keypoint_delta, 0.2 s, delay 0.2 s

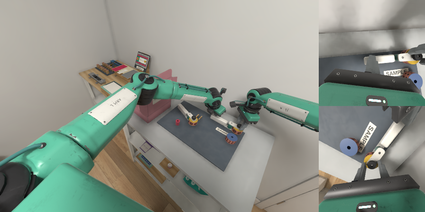R 456 569 467, 0 100 -1, 1 1 100, 36. L 356 578 566, 43 86 27, 52 0 -85, 0. Base. Camera 636, 0 67 74, 100 0 0

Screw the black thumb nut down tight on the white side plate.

R500501501545499519457499479 L500502500500499500500499500 B500500500
